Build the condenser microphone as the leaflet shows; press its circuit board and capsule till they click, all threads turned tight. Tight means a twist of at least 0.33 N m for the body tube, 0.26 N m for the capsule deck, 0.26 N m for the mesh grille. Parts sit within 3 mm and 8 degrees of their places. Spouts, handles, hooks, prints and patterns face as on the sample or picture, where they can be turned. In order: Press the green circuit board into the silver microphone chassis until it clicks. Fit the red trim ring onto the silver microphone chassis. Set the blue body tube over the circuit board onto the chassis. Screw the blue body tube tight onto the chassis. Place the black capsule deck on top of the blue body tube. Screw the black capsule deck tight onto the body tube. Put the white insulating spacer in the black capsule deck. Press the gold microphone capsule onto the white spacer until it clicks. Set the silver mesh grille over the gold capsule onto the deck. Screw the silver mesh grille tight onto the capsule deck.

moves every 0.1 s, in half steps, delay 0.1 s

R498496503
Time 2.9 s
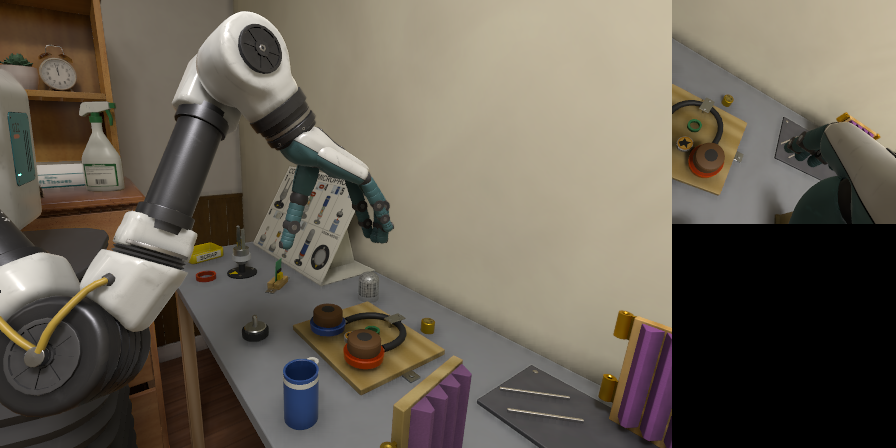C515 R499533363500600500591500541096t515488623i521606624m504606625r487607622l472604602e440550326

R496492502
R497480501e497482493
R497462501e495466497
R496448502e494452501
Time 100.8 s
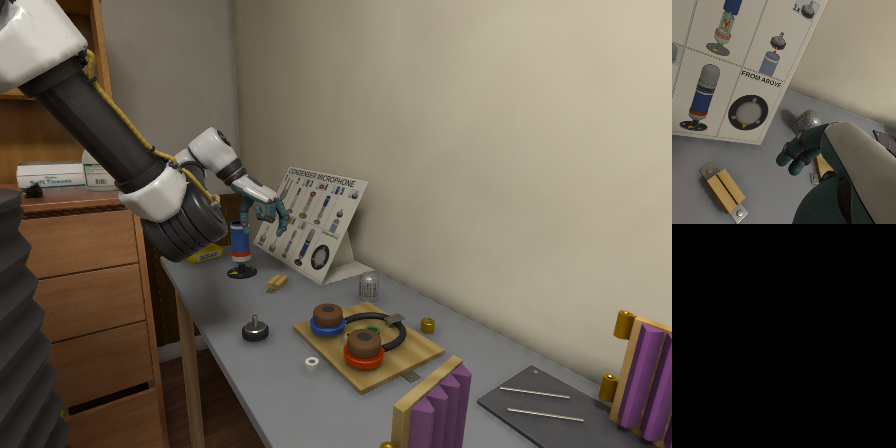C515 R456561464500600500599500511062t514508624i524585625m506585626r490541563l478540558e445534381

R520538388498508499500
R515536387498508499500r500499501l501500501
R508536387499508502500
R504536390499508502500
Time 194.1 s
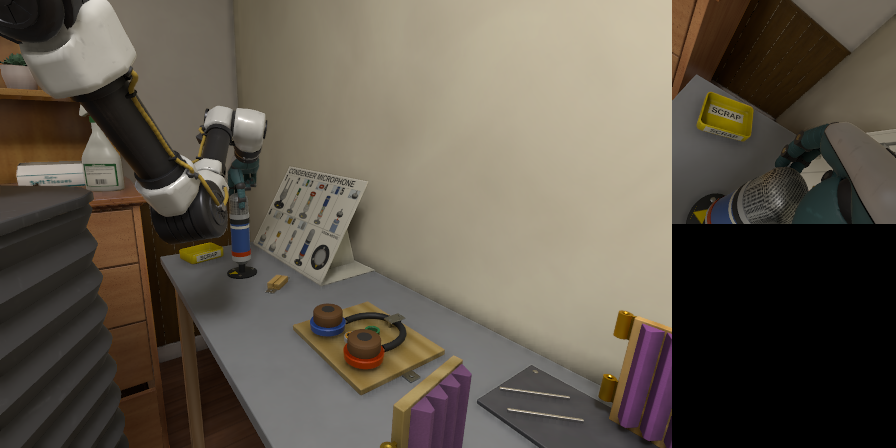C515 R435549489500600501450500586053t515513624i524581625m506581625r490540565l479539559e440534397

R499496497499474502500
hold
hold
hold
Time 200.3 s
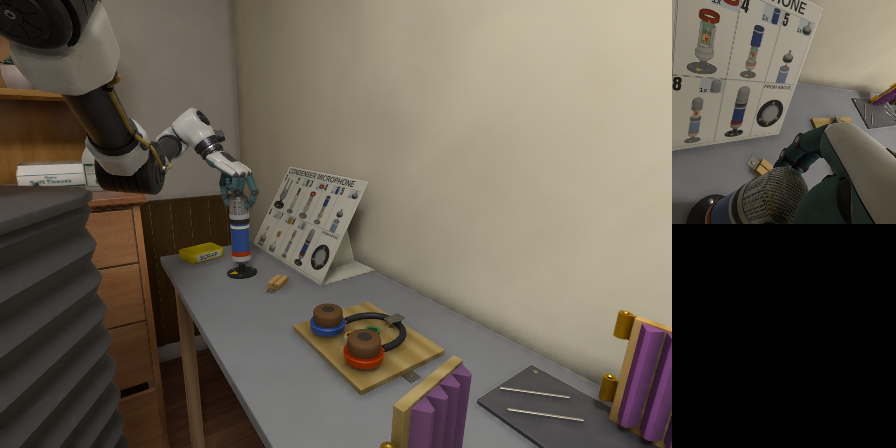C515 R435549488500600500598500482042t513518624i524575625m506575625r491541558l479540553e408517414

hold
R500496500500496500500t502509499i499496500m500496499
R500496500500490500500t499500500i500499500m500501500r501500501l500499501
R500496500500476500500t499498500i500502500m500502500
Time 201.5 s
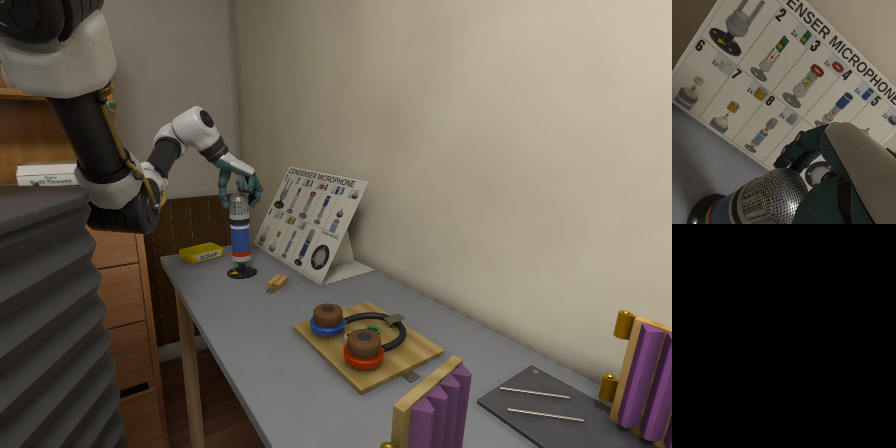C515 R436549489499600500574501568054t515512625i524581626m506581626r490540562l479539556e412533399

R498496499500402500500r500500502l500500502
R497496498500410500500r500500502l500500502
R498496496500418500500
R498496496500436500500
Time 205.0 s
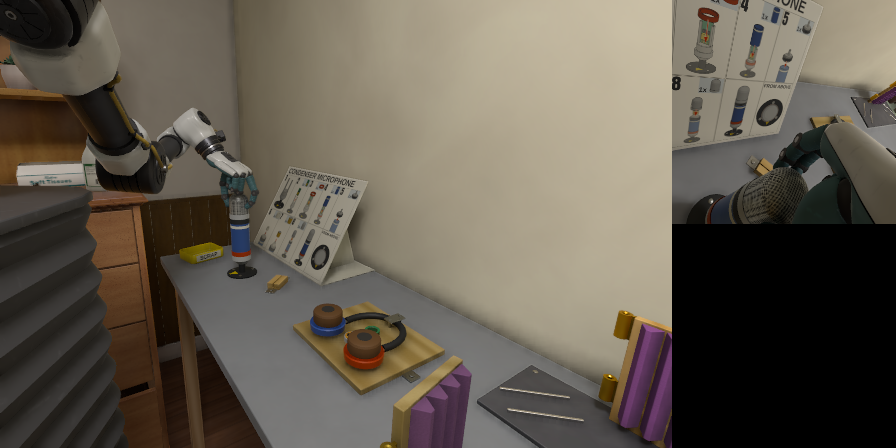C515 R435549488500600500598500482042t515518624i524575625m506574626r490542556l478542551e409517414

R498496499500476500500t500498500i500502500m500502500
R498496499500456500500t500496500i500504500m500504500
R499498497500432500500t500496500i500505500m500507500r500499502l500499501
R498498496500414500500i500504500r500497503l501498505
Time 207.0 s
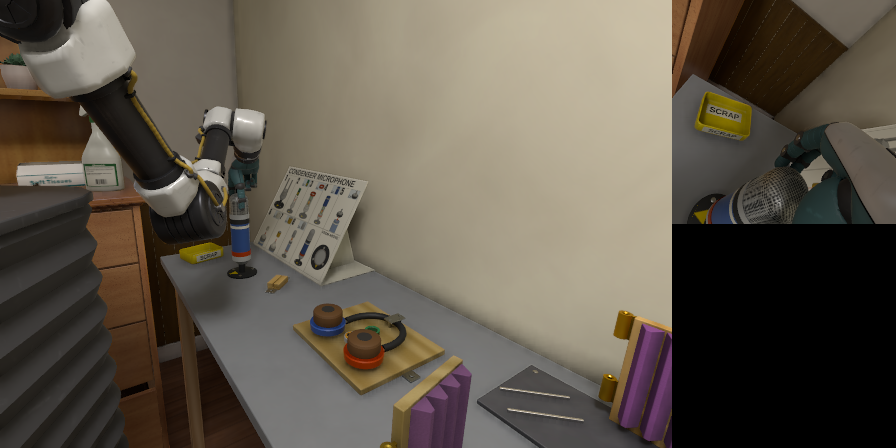C515 R435549489500600500458500591053t515513625i524581626m506581626r490540566l479539559e439534396

R497496498500526500500t500505500i500494500m500494500
R497498498500544500500t500504500i500499500m500499500
R497498498501568498500i499497500m500497499
R498498496501588498500t501510498i499495499m500495498r500500498l500500498
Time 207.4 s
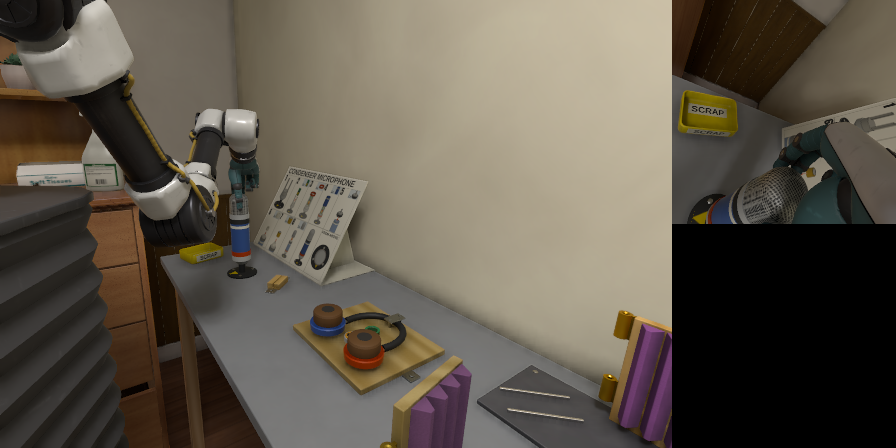C515 R436549489500600500480500598045t514517625i524577626m506576626r490540566l479539559e436535395

R497496498500600500500t502516497i499491498m500492497r500500497
R497496498500606500500l501500497
R498496499499612497500t503516497i499490498m500491498r500500497
R498494499499614497500i499491499r500500497l501500498
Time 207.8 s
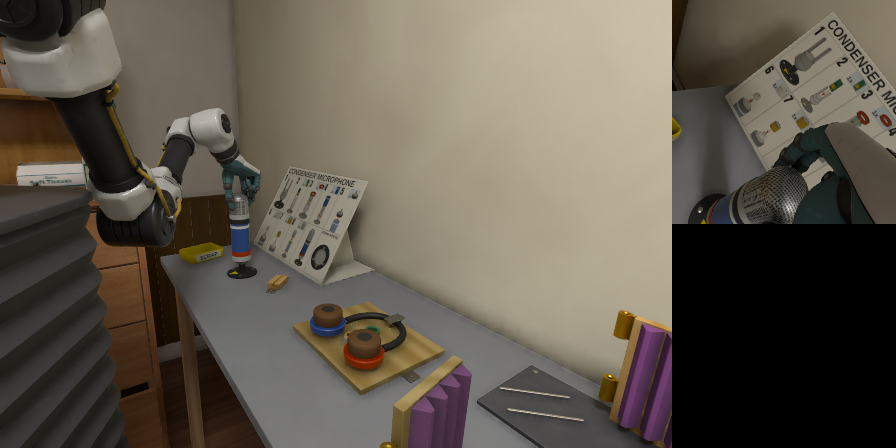C515 R436549488499600500548501588042t514518624i524575625m506575625r490540563l479539557e419536395

R497494501499612497500l500500498
R497494501501610498500r500500497l500500498
R497494501501604498500
R498494499501594498500t504517497r500501497l500501498
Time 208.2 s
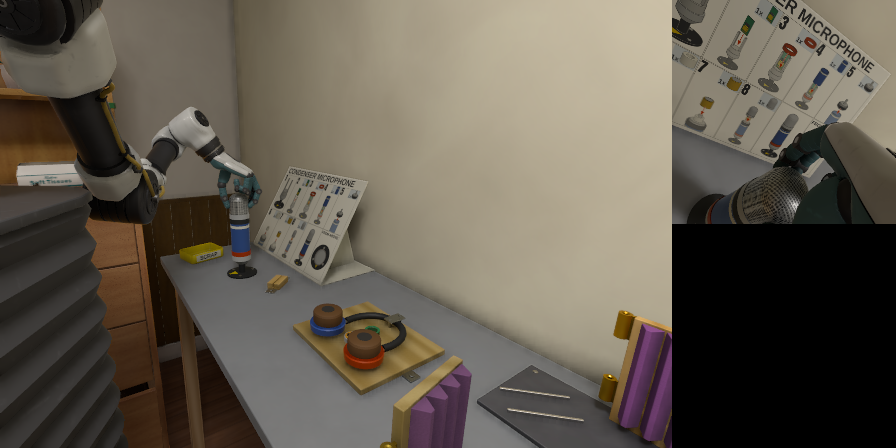C515 R435549488500600500592500538042t514518624i524575625m506574625r490540560l479539555e409529404

R498494499500572500500
R500494500500552500500
R500494500500528500500t505517497r499501498l500501498
hold
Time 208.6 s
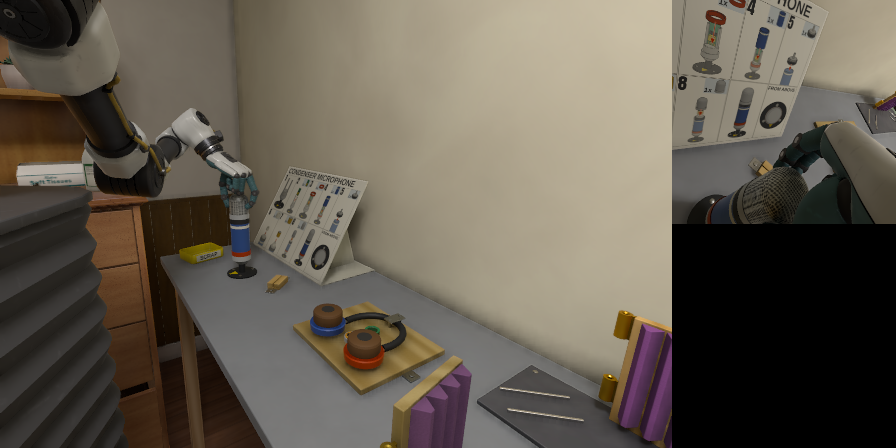C515 R435549488500600500599500486042t514518624i524575626m506574625r491541558l479540553e408519413

hold
R500494500500498500500t503513498i499494499m500494499r500501500
R500494500500492500500t501504500i500498500m500498500
R500494500500476500500t500499500i500501500m500501500r500500501l500500501
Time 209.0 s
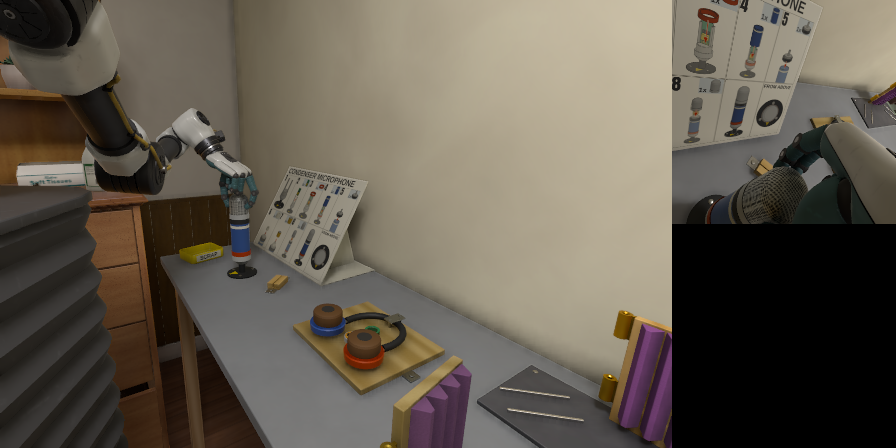C515 R435549488500600500598500483042t514517624i524575626m506574626r490542556l478541551e408518414

R500496500500456500500t499497500i500503500m500503500r500499500
R498496499500434500500t500495500i500505500m500505500
R498498496499418502500i500505500m500506500r500500503l501499503
R498496496500406500500t501498500m500504500r500499504l500499503
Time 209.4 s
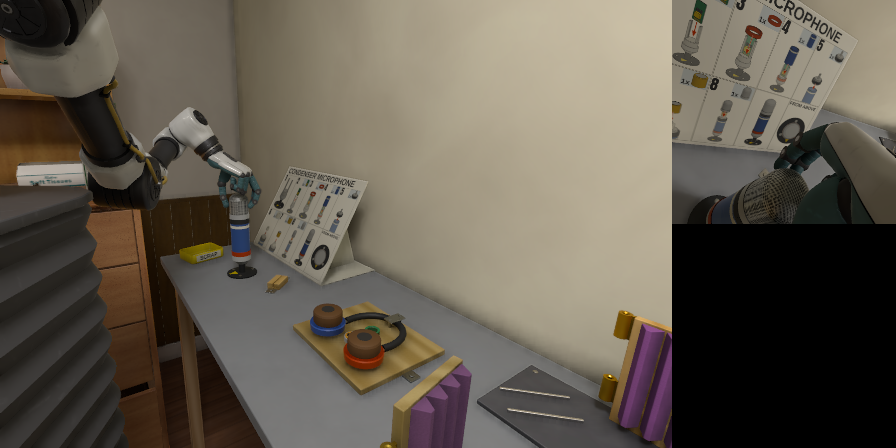C515 R435549489500600500598500518051t514513624i524579626m506578626r490541557l478541552e408524409

R499496497500398500500t501500500i500501500l500500504
R499496497500394500500r500499506l500500503
R500498500500394500500
R498498499500394500500r500500504l500500502
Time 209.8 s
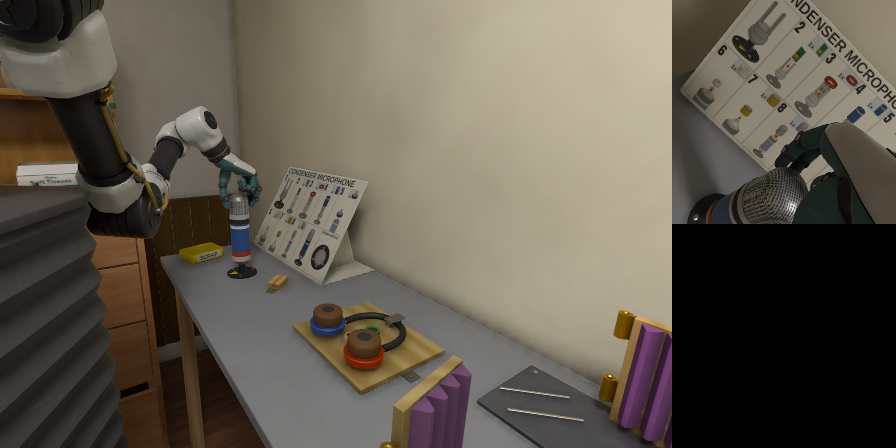C515 R435549488499600500570501572054t515512624i524581626m506581626r490540562l478541556e412533398

R498498499500396500500
R498496496500394500500r500500501l500500501
R498496496500396500500
R498496499500402500500l501498502
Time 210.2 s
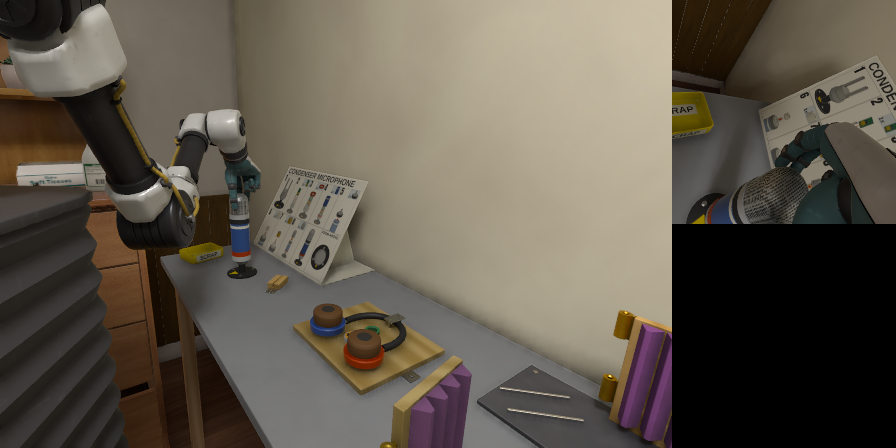C515 R436549489501600500504500600054t515512624i524581626m506581626r490540566l478541558e427537395

R498496499499412502500
R498496499499432502500l501499501
R499496497499452502500
R498496496499474502500
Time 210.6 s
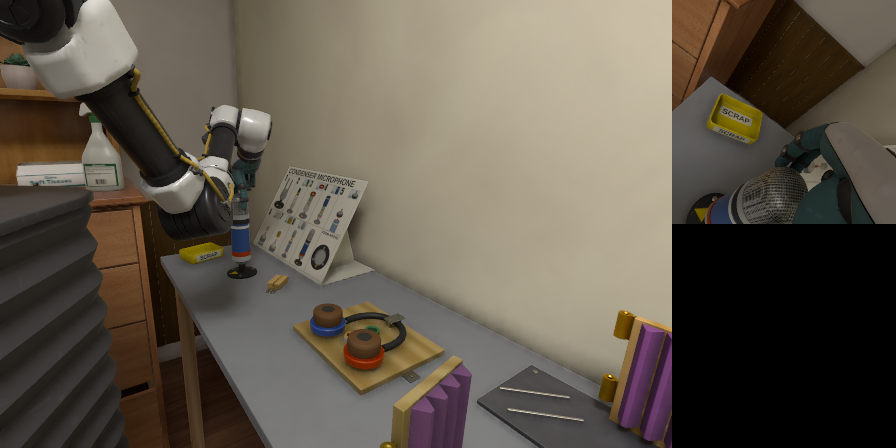C515 R436549489501600500443500582054t515512624i524581626m506581626r490540566l479539560e442533398

hold
hold
hold
R498498499500504500500t500505500i500495500m500494500
R498498499500510500500
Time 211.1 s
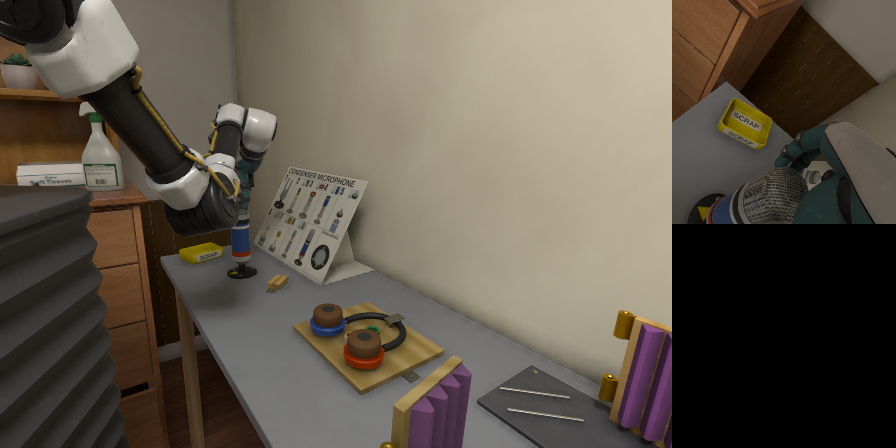C515 R435549488500600500437500577054t515512624i524581626m506581626r490540566l479539560e444531399

R498498499500526500500t500505500i500494500m500494500
R499496497500542500500t500504500i500494500m500494500
R498496496500564500500t501505499i499496499m500496499
R498496496501578498500t502520496i498490498m500490497r500501498l500500498
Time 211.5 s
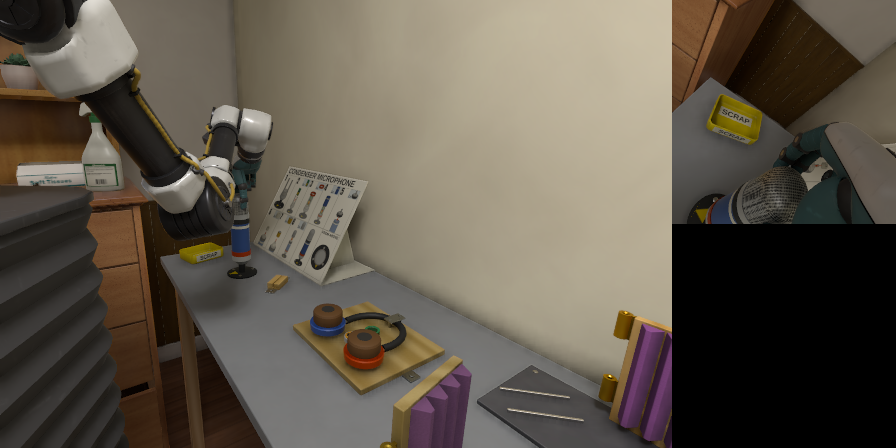C515 R436549489500600500450500587045t514516625i524576626m506576626r490540566l479539560e441533397

R498496496501578498500t504533491i498484496m499484494r500500497
R497496498501570498500t504536488i498481495m499482493r500500497l501500497
R497496498500560500500t504537488i498479495m499481493r500500497
R497496498500550500500r500500497l501501497
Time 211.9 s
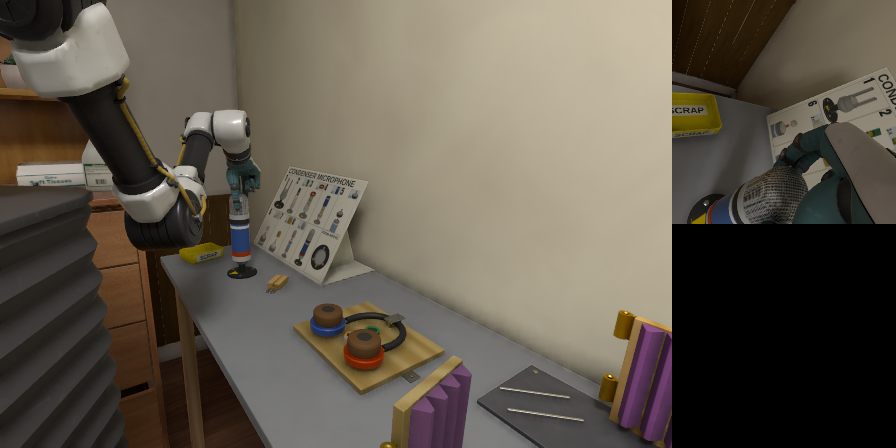C515 R436549489500600500500500600041t514519624i524575625m506574625r490540563l479539557e429537394

R498496499501538498500t505536488r500500497
R498496499499528497500r500500497l500500498
Rr500500497l500500498
R498496499500506500500
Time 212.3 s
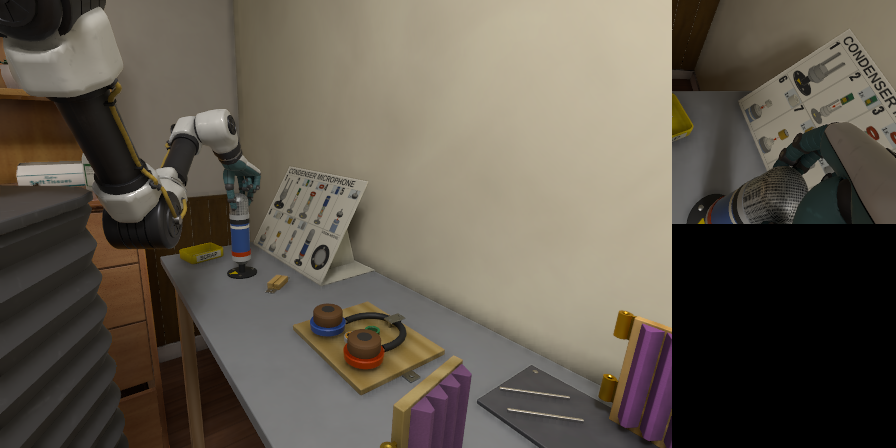C515 R436549488500600500528500596041t514519624i524575625m505574625r490540560l479540554e421537394

hold
Rr499501498l500501498
hold
R497496498501506498500
R497496498501518498500r500502499l500501499
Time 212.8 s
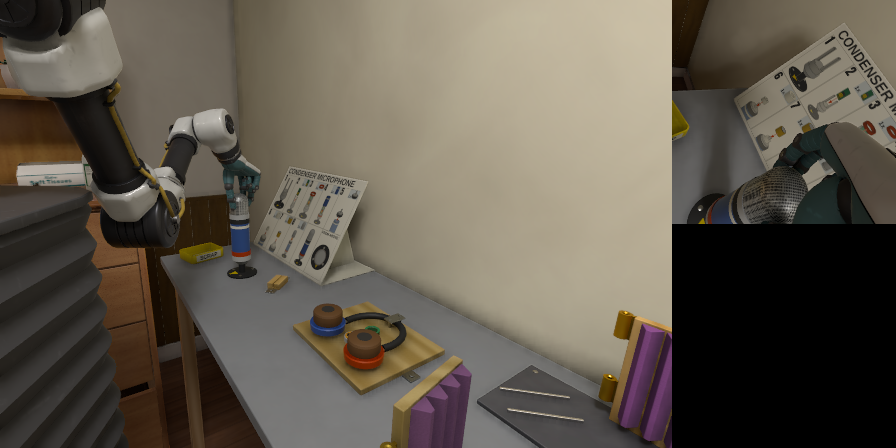C515 R436549488500600500530500595041t514519624i524575625m505574625r490541557l479541552e421537395

R497496498500534500500
R498496499500550500500
R498496499500560500500
R496496499501560498500
